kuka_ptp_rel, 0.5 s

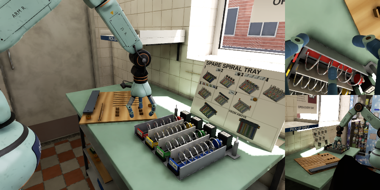R joints 5 39 101 10 31 -14, 524 -21 92, 8 8 -99, 100 1 8, 79, tips 0 -52 147, 39 22 146, -39 22 146. Torso joints 313. Base. Camera 117 -648 451, 51 78 -35, 83 -55 0

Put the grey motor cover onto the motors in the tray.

PTP_REL {A1 -13.96, A2 -0.92, A3 3.59, A4 -6.05, A5 -2.90, A6 42.67}
GRIP(88.1)
SET_index({index_x 4.4, index_y 1.9, index_z 0.4})
SET_middle({middle_x -4.1, middle_y 2.2, middle_z 0.2})
